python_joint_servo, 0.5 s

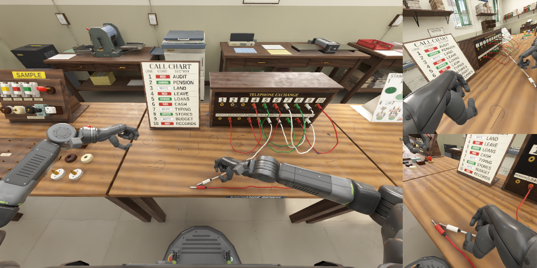R joints 45 55 -76 121 43 -37 61, 357 -71 42, -19 47 -86, 93 37 0, 7, tips 17 31 107, 18 63 108, 6 43 74, -10 40 66, -22 39 60. L joints 18 59 -12 96 110 -58 -30, 453 293 153, 0 -53 -85, -77 54 -34, 7, tips 18 -31 106, 18 -63 108, 7 -43 74, -10 -40 66, -22 -39 59. Torso joints 319. Base. Head 0 46. Camera 83 3 610, 68 0 -73, 0 -100 0
right.servo_j([0.789, 0.954, -1.330, 2.112, 0.753, -0.647, 1.065])
right.gripper.move(0.007)
right.move_thumb(0.017, 0.031, 0.107)
right.move_index(0.018, 0.063, 0.108)
right.move_middle(0.006, 0.043, 0.074)
right.move_ring(-0.010, 0.040, 0.066)
right.move_little(-0.022, 0.039, 0.060)
left.servo_j([0.307, 1.035, -0.209, 1.677, 1.920, -1.018, -0.530])
left.gripper.move(0.007)
left.move_thumb(0.018, -0.031, 0.106)
left.move_index(0.018, -0.063, 0.108)
left.move_middle(0.007, -0.043, 0.074)
left.move_ring(-0.010, -0.040, 0.066)
left.move_little(-0.022, -0.039, 0.059)
torso.move(0.319)
base.move(0.000, 0.000, 0.000)
head.move(0.001, 0.800)

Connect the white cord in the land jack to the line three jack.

right.servo_j([0.725, 0.843, -1.335, 2.044, 0.645, -0.657, 1.095])
right.move_index(0.018, 0.063, 0.107)
right.move_ring(-0.010, 0.040, 0.065)
right.move_little(-0.021, 0.039, 0.060)
left.servo_j([0.305, 1.035, -0.207, 1.673, 1.923, -1.020, -0.535])
left.move_ring(-0.010, -0.041, 0.066)
left.move_little(-0.021, -0.039, 0.059)
base.move(0.000, -0.001, 0.000)
